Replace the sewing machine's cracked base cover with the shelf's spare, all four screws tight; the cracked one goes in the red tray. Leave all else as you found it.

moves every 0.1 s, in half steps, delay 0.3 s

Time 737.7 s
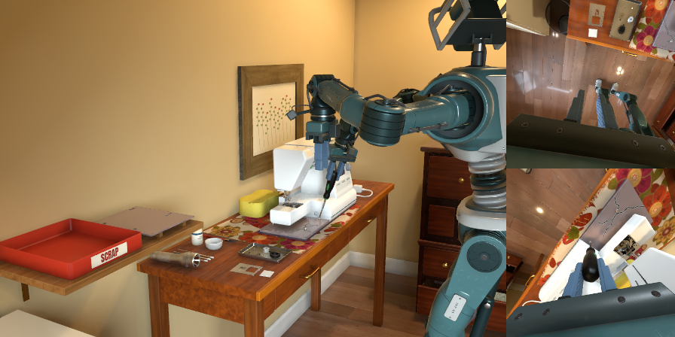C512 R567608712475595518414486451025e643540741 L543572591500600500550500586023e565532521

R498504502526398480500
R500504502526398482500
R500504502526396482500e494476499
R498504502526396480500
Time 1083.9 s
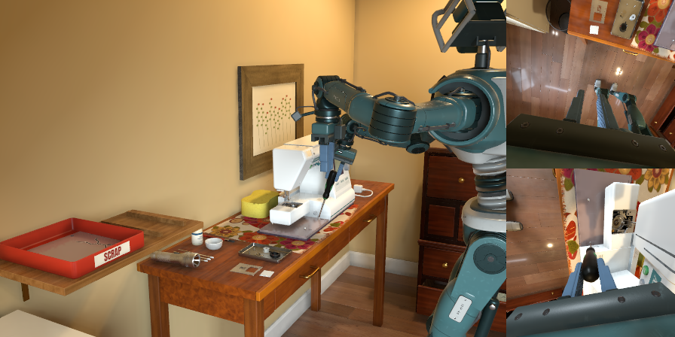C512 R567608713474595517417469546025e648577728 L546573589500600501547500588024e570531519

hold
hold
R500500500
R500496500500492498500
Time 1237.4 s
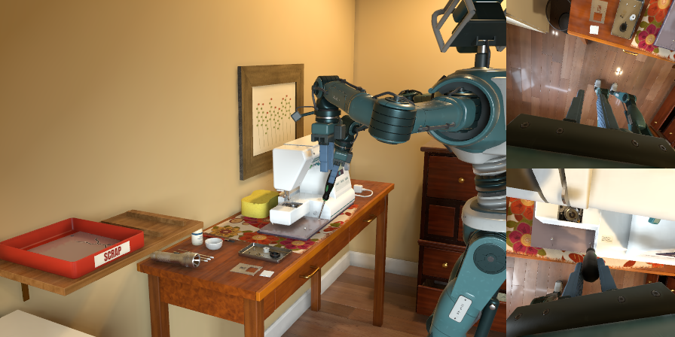C512 R567609713474595518534492594025e644544741 L546573589500600501547500588024e570531519

R502504500472604519500
R502504500472604519500
R502504500472604519500
R502504500470604519500
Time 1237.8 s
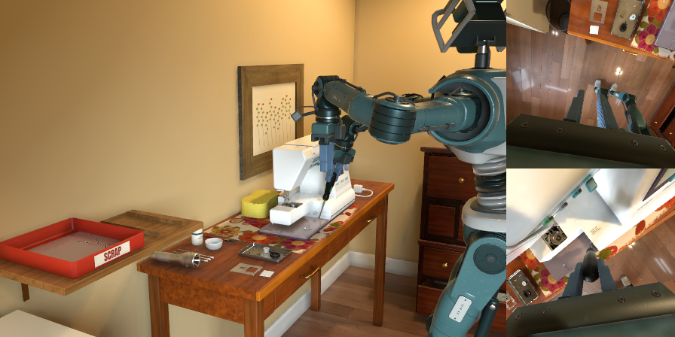C512 R567609714474595518589516542025e645548741 L546573589500600501547500588024e570531519

R502504500470604519500
R500504498472604519500
R500504498472604519500
R500504498472604519500
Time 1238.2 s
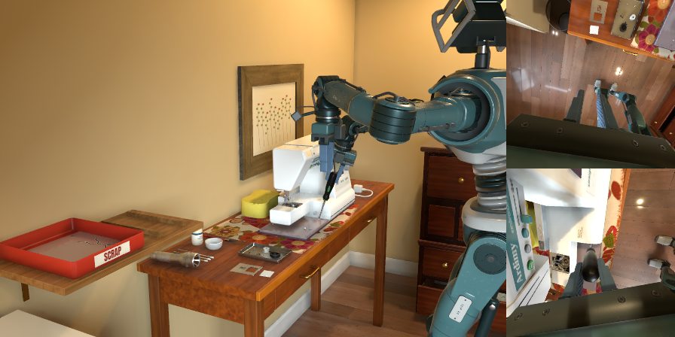C512 R567609714474595518588531464025e647554740 L546573589500600501547500588024e570531519

R500504498472604519500
R500504498472602519500
R500504498472602519500
R500504498472602519500
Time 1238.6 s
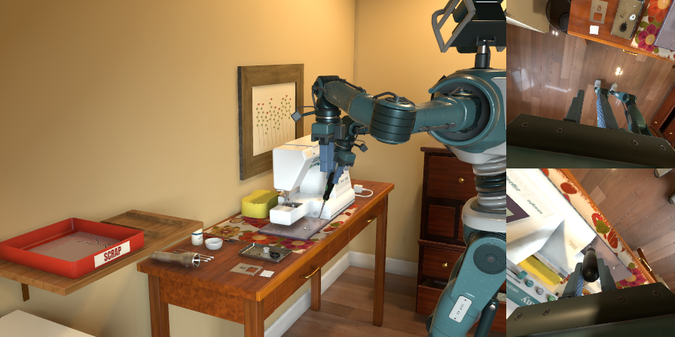C512 R567610713474595518531526408025e648560738 L546573589500600501547500588024e570531519

R500504498472602519500
R498504498472604519500
R498504498471604517500
R498504498471602517500
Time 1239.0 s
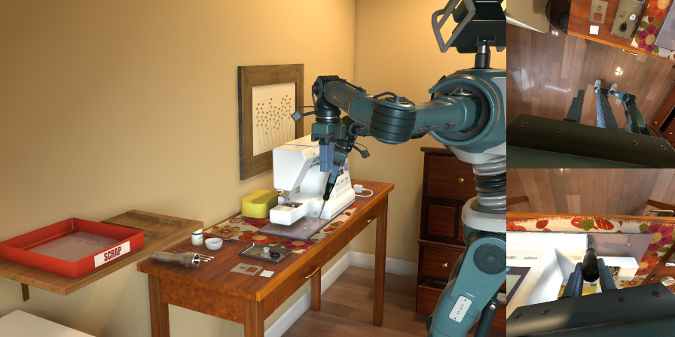C512 R567610713474595518455504411025e649566736 L546573589500600501547500588024e570531519

R498504498472602519500
R500504500472604519500
R498504500471604517500
R498504500471602517500
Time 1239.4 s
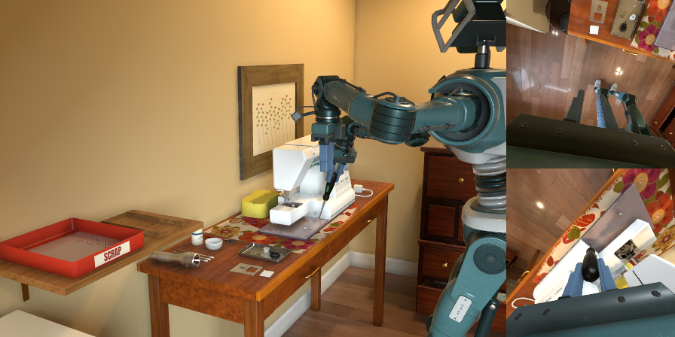C512 R567609713474595518407481469025e649573732 L546573589500600501547500588024e570531519

R500504500473594516500
R500500500483560510500
R500498498494514501500
R502496498509460491500
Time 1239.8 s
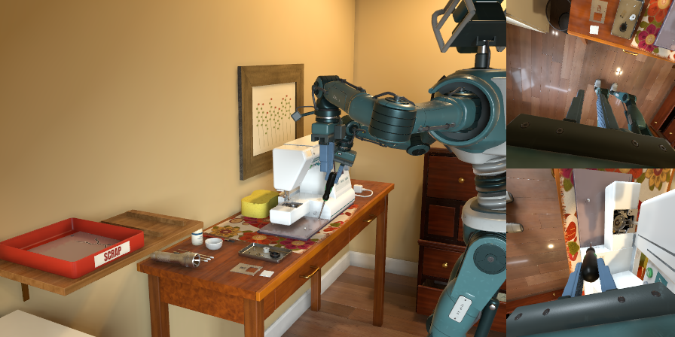C512 R567609713474595518417469546025e649580726 L546573589500600501547500588024e570531519

R502498498521418484500
R502498500524400482500
R502500500526398482500
R502500500526398482500
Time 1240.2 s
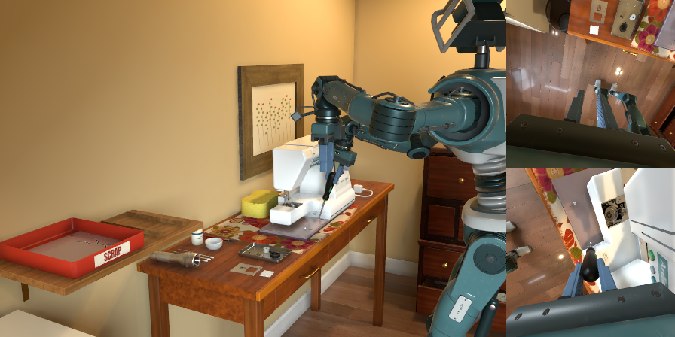C512 R567609713474595517419469550025e649580726 L545573589500600501547500588024e570531519

R502500500526396482500
R502500502526396482500
R500498502526398482500
R500498502526398482500
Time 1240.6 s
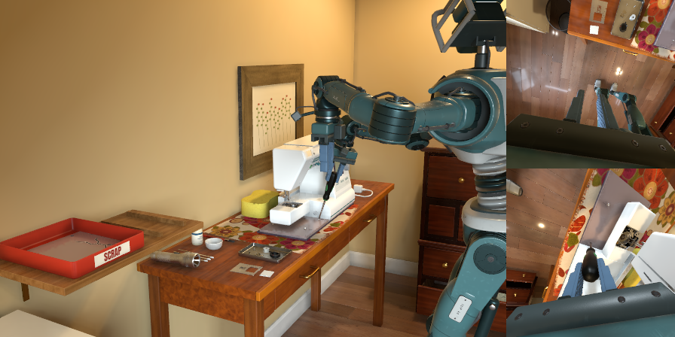C512 R567609713475595517406479474025e648572732 L546573589500600501547500588024e570531519

R500498500526398482500
R500498502526396482500
R500498502526396482500
R500500502526398482500
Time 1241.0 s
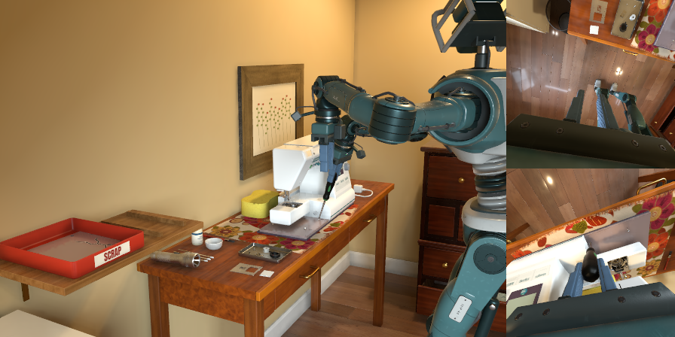C512 R567609713475595517459506409025e648564737 L546573589500600501547500588024e570531519

R500500502527398484500
R500498502526398482500
R498498500526396482500
R498498500526396482500
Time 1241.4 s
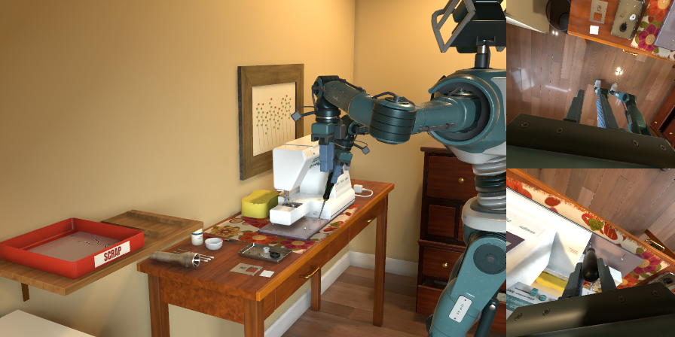C512 R567609713475595517526524407025e647559739 L546573589500600501547500588024e570531519

R500498502526398482500
R498498500526398482500
R498500500526396482500
R498500498526396482500
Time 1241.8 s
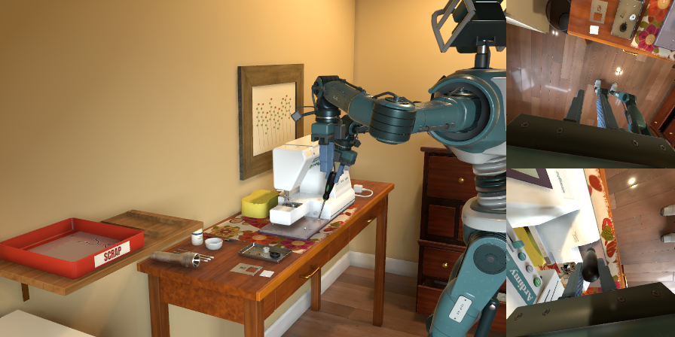C512 R567609714474595517590530468025e646552741 L546573589500600501547500588024e570531519

R498498500526398482500
R500498498526398482500
R500500498526398482500
R500500498526398482500
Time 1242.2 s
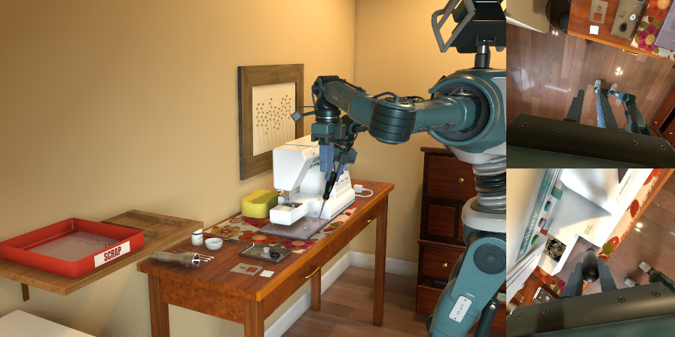C512 R567609714474595517588516546025e645547741 L546573589500600501547500588024e570531519

R500500500528396481500
R498498498528396481500
R500500498524404482500
R498504500515440489500
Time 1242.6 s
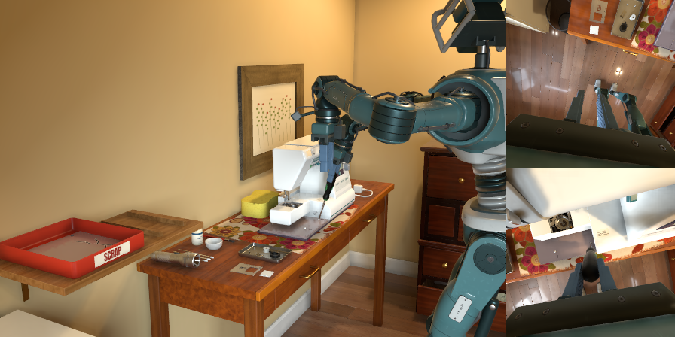C512 R567609713474595517531492595025e644542741 L546573589500600501547500588024e570531519

R498506502
hold
hold
R502502500
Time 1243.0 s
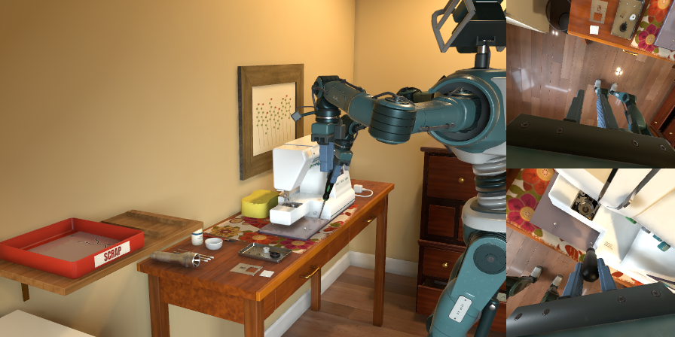C512 R567609713475595517476477594025e643540741 L546573589500600501547500588024e570531519

R504496498
R502496500
R498496502500500500500
hold
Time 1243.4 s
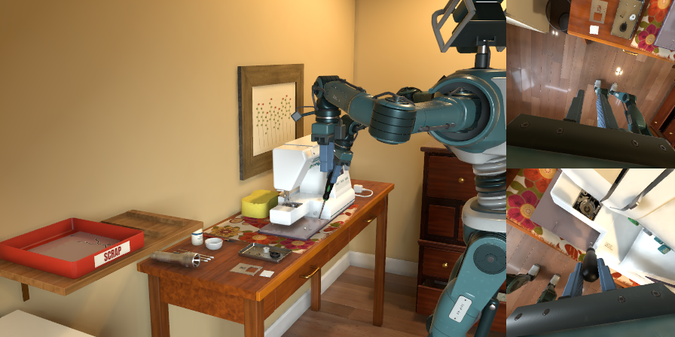C512 R567609713475595517475477594025e643540741 L546573589500600501547500588024e570531519

hold
hold
hold
hold
R500504502
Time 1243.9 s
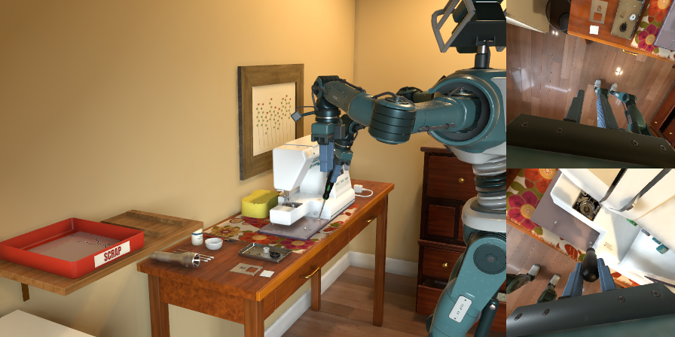C512 R567608713475595517475477594025e643539741 L546573589500600501547500588024e570531519

R498508502
hold
R500502500
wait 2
R500504500489542507500
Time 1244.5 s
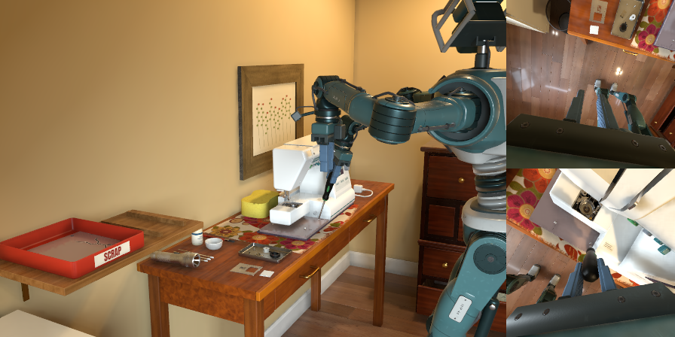C512 R566609713475595517475477594025e643540741 L546573589500600501547500588024e570531519

R502504500477586516500
R502504502474602518500
R500504502472604519500
R500504502471604517500
R500504502472602519500
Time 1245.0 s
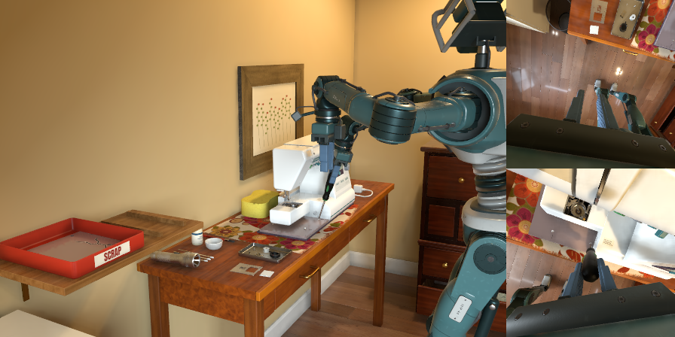C512 R567609713474595517506484598025e644542741 L546573589500600501547500588024e570531519

R502504500472602519500
R502504500472602519500e504518498
R500504500471604517500
R500504500471604517500
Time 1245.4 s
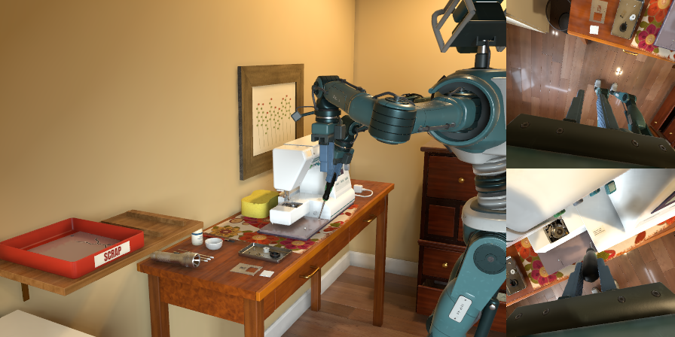C512 R567609714474595518574508567025e645547741 L546573589500600501547500588024e570531519

R502506500472602519500
R502506498472602519500
R502506498472602519500
R500506498472602519500
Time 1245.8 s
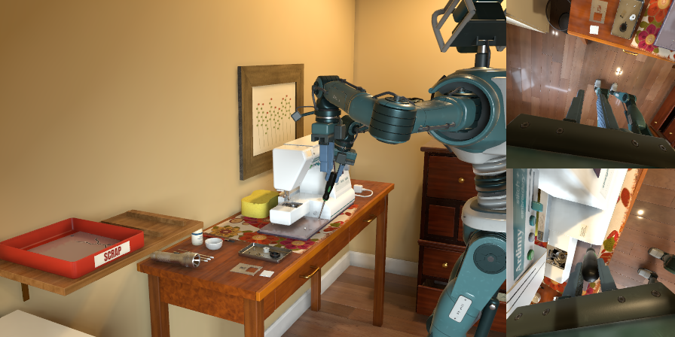C512 R567609714475595518594528483025e646552740 L546573589500600501547500588024e570531519

R500504498472602519500
R500504498472604519500
R500504498472604519500
R500504498472602519500
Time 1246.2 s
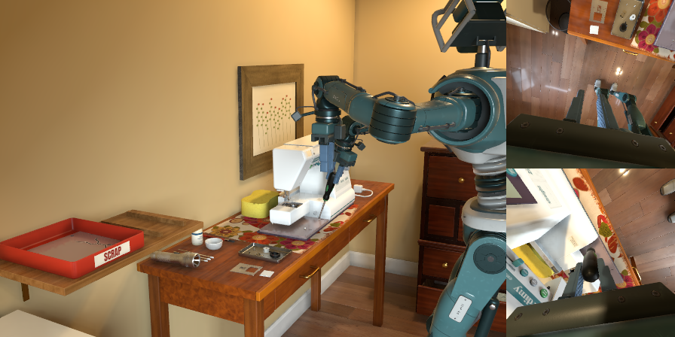C512 R567610714474595518557530424025e647557740 L546573589500600501547500588024e570531519

R498504498472602519500
R498504498471602517500
R498504498471602517500
R498504498472602519500
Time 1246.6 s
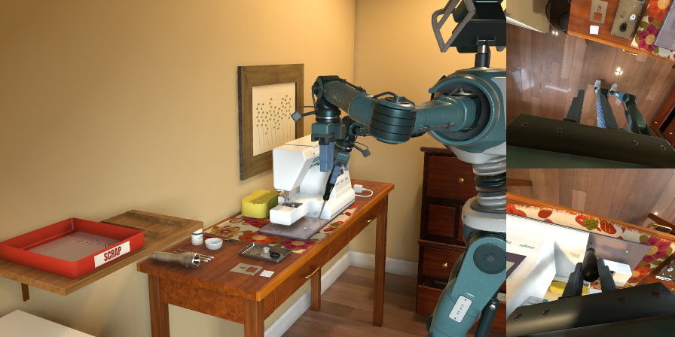C512 R567610713474595518483513402025e648563737 L546573589500600501547500588024e570531519

R498504498472604519500
R498504498472604519500
R498504500471602517500
R498504500471602517500
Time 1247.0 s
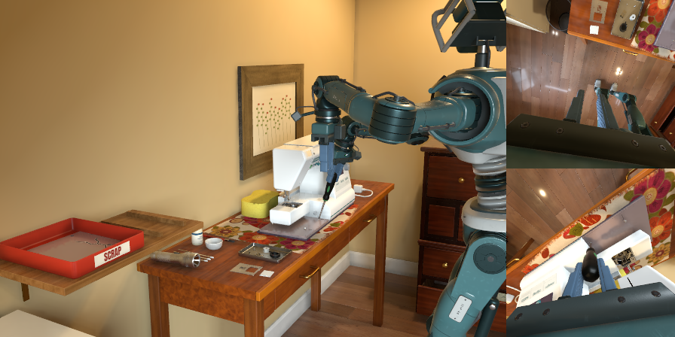C512 R567610713474595518419489442025e649570734 L546573589500600501547500588024e570531519

R498504500471602517500
R500504500473596516500
R500500500483560510500
R500498500496514500500
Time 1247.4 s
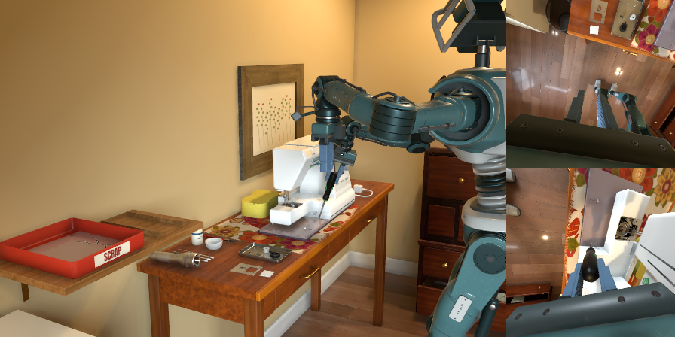C512 R567609713474595517409470528025e649579727 L546573589500600501547500588024e570531519

R500496498509460491500
R502498498521418484500
R502498498524400482500
R502500500526398482500
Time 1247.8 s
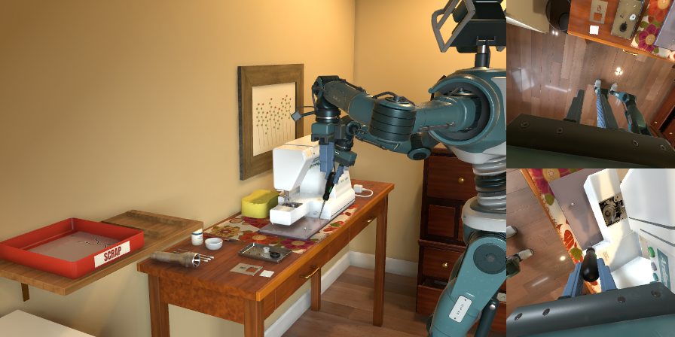C512 R566609713474595517423469556025e649580726 L546573589500600501547500588024e570531519

R502500500526398482500
R502500500526398482500
R502498502526396482500
R500498502524396482500
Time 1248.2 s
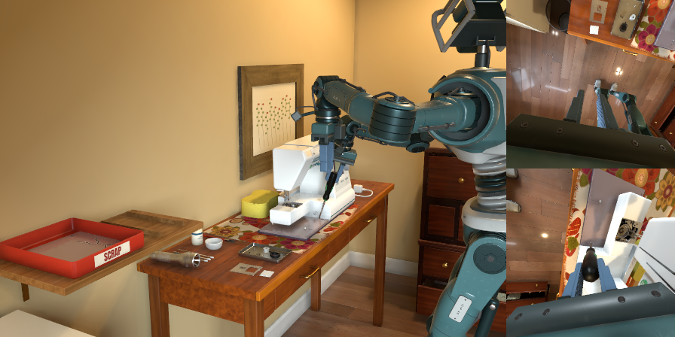C512 R567609713475595517404477484025e649572732 L546573589500600501547500588024e570531519

R500498502524398482500
R500500500526398482500
R500500502527398484500
R500498502526396482500
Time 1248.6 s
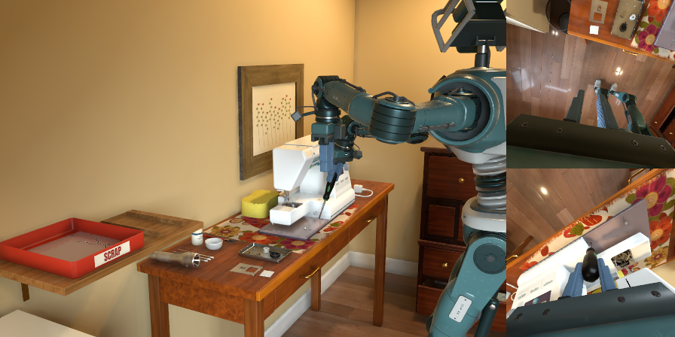C512 R567609713475595517442499418025e648565736 L546573589500600501547500588024e570531519

R500498500526396482500
R500498502526398482500
R500498502526398482500
R500498502526398482500
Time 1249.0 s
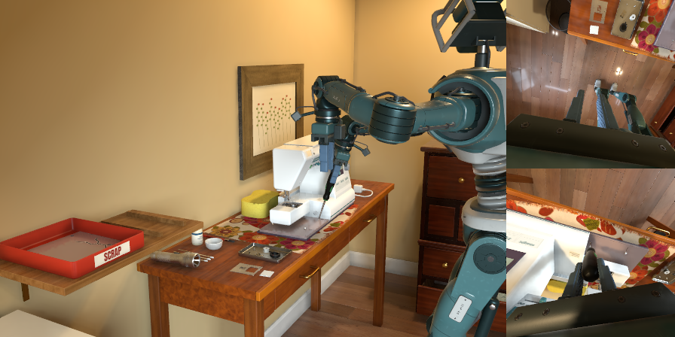C512 R567609713475595517517522404025e648559739 L546573589500600501547500588024e570531519

R498500500526396482500
R498500500526396482500
R498498500526398482500
R498498500526398482500
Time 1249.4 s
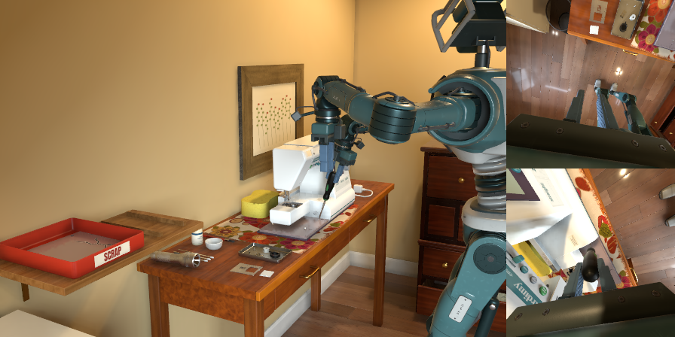C512 R567609714475595517581530449025e647553740 L546573589500600501547500588024e570531519

R498500500526396482500
R498500500526396482500
R500498498526398482500
R500498498526398482500
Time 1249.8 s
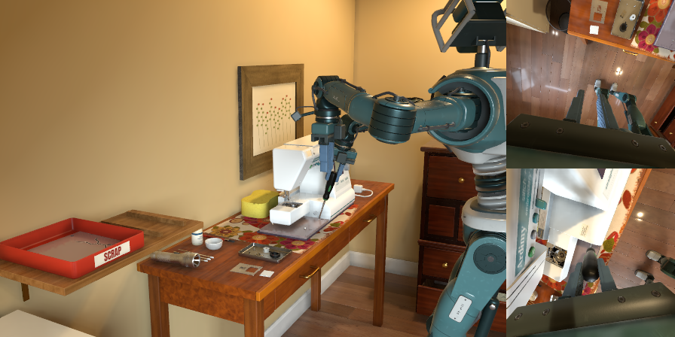C512 R567609714475595517596522517025e646549741 L546573589500600501547500588024e570531519

R500500498526396482500
R500500500526398482500
R500500498526398482500
R500500498524404482500
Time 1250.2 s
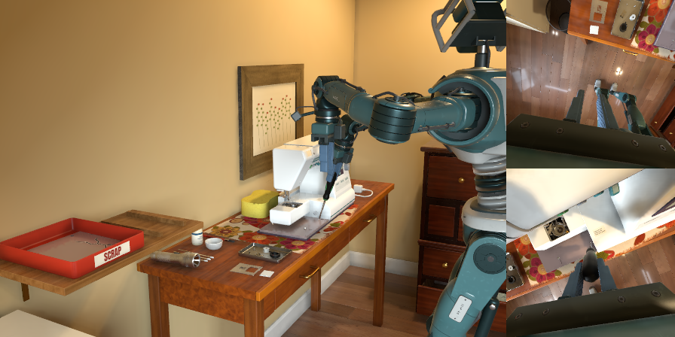C512 R567609713475595517548497587025e644544741 L546573589500600501547500588024e570531519

R500500500517440488500
R500500500506478495500
hold
hold
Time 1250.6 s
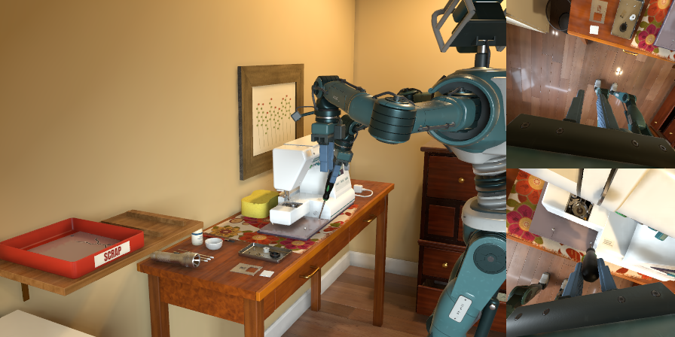C512 R567609713475595517478477595025e643540741 L546573589500600501547500588024e570531519

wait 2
R498502500
R498506502
hold
R500504500
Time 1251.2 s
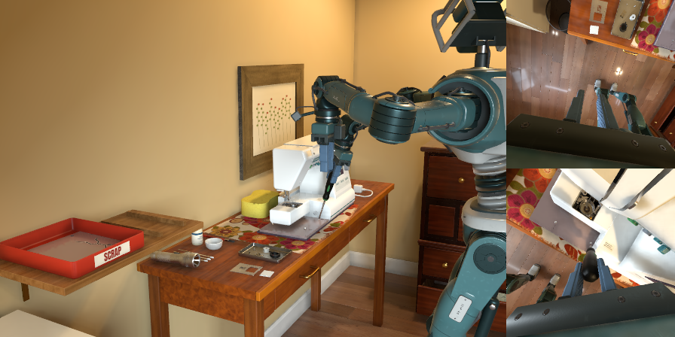C512 R567609713475595517474477594025e643540741 L546573589500600501547500588024e570531519

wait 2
R500504500489542509500
R502504500477586516500
R502504502474602518500
R500504502472604519500
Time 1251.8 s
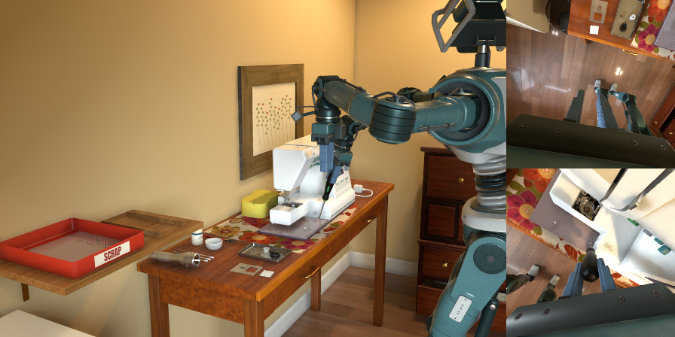C512 R566609713475595517475477594025e643540741 L546573589500600501547500588024e570531519

R500504502472604519500
R500504502472602519500
R502504502472602519500e506518499
R502504500472602519500
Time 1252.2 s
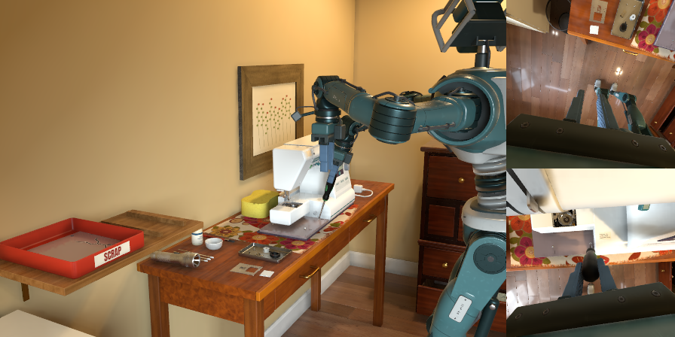C512 R567609714474595518553498585025e644546741 L546573589500600501547500588024e570531519

R502504500472602519500
R500504500471604517500
R500504498471604517500
R502506498472602519500
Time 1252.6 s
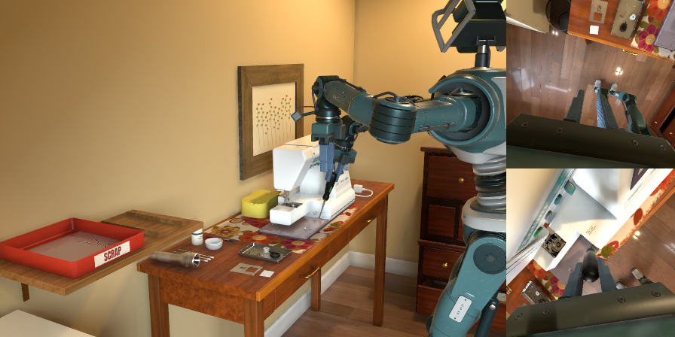C512 R567609714474595518595522523025e646550741 L546573589500600501547500588024e570531519

R502506498472602519500
R500504498472602519500
R500504498471602517500
R500504498472602519500
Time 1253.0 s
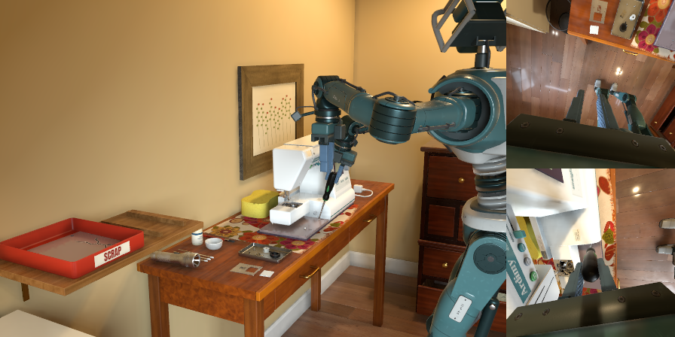C512 R567610714474595518578531446025e647556740 L546573589500600501547500588024e570531519

R500506498472604519500
R500504498472602519500
R500504498472602519500
R498504498471602517500
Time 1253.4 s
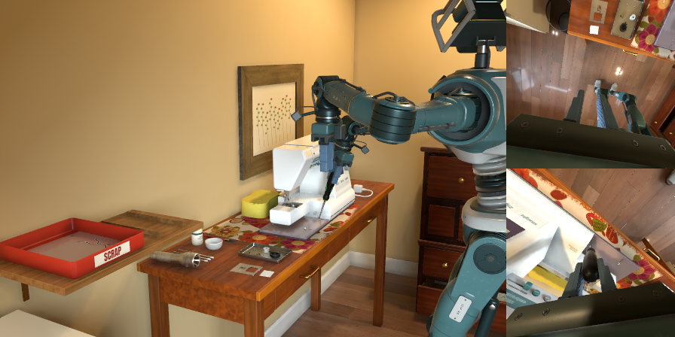C512 R567610713474595518512521403025e648562738 L546573589500600501547500588024e570531519

R498504498471602517500
R498504498472604519500
R498504498474604518500
R498504498473602516500
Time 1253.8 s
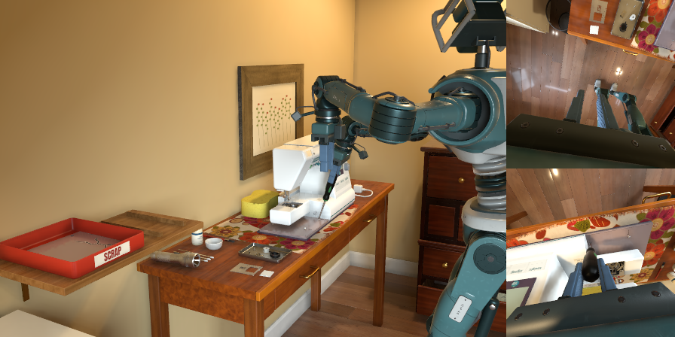C512 R567610713474595517439498421025e649568735 L546573589500600501547500588024e570531519

R498504500471602517500
R498504500472602519500
R500504500472604519500
R498504500473596516500
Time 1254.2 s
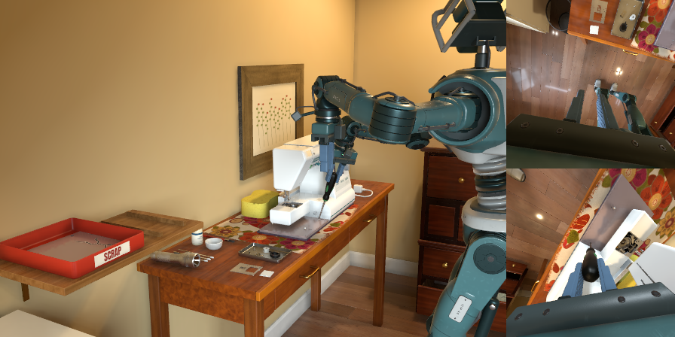C512 R567610713474595518404476488025e649575730 L546573589500600501547500588024e570531519

R498500500483560508500
R500498500494514501500
R502498500509460491500
R502498498521418484500
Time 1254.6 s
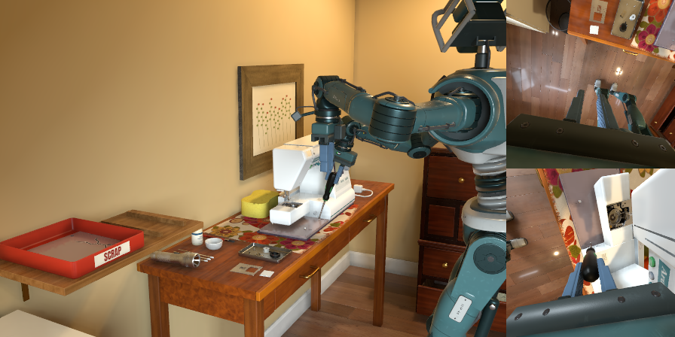C512 R567609713474595518425469558025e648581725 L546573589500600501547500588024e570531519

R502498498524400482500
R502498500526396482500
R502498500526396482500
R500498500526398482500
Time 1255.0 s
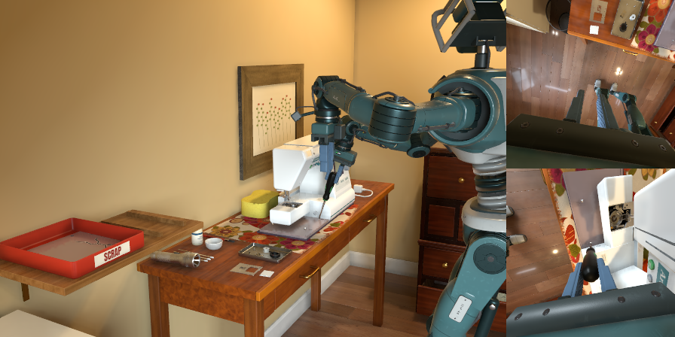C512 R567609713474595517411470533025e649578728 L546573589500600501547500588024e570531519

R500500502526398482500
R500500502526398482500
R502498502526398482500
R500498502526396482500
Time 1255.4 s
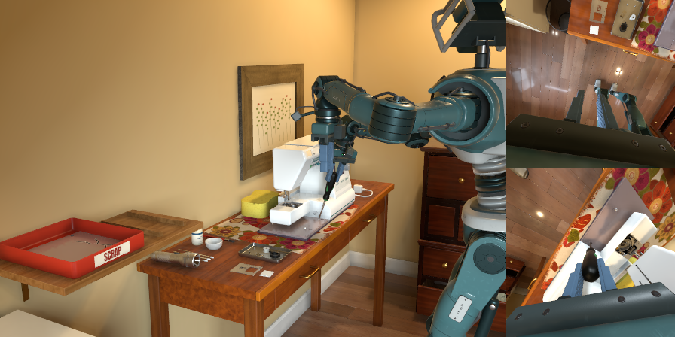C512 R567609713475595517416487447025e648569734 L546573589500600501547500588024e570531519

R500498502525396484500
R500498502524398482500
R500498500526398482500
R500500502526398482500
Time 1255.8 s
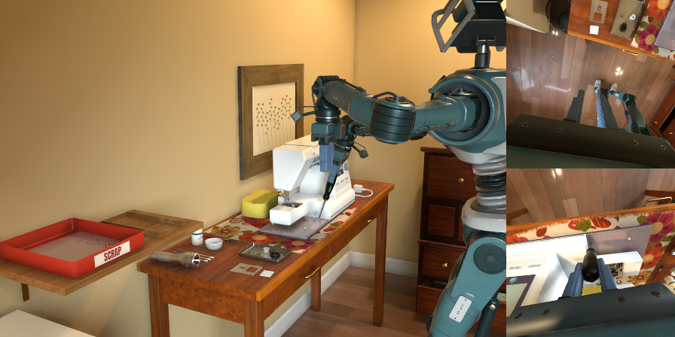C512 R567609713475595517478512403025e648562738 L546573589500600501547500588024e570531519

R500500502526396482500
R498498502527396484500
R498498500527398484500
R498500500526398482500
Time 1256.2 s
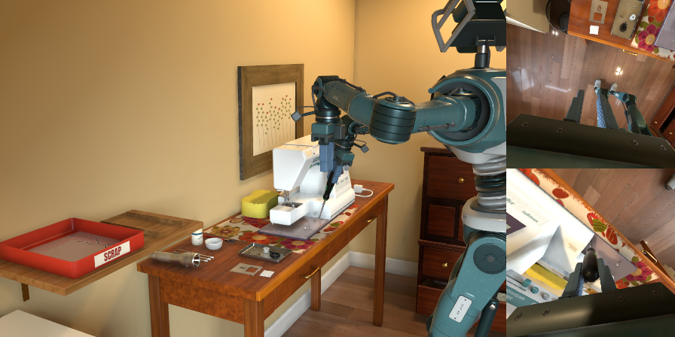C512 R567609714475595517553528420025e647556740 L546573589500600501547500588024e570531519

R498500500526396482500
R498498500528396481500
R500498500528398481500
R500500498526398482500
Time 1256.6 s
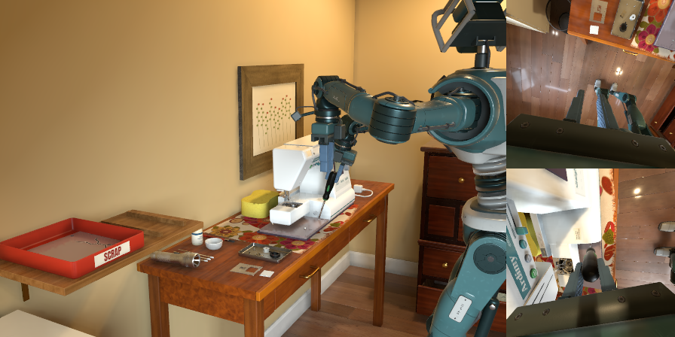C512 R567609714474595517595528487025e646551741 L546573589500600501547500588024e570531519

R498500498526398482500
R498498500526398482500
R498498498526396482500
R500500498526396480500
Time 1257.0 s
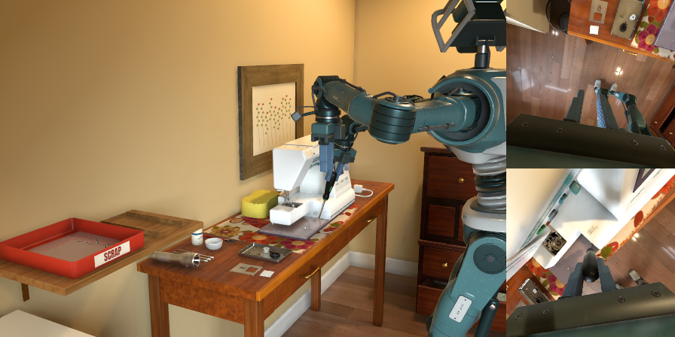C512 R567609714474595517578510562025e645546741 L546573589500600501547500588024e570531519

R500500498528398481500
R500500498527404484500
R500502500515440491500
R498506502506480495500
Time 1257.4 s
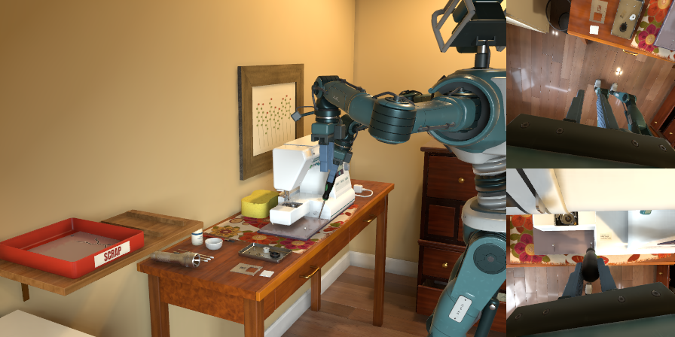C512 R566609713475595517511486598025e643541741 L546573589500600501547500588024e570531519

hold
R500504502500500500500
R500504502
hold
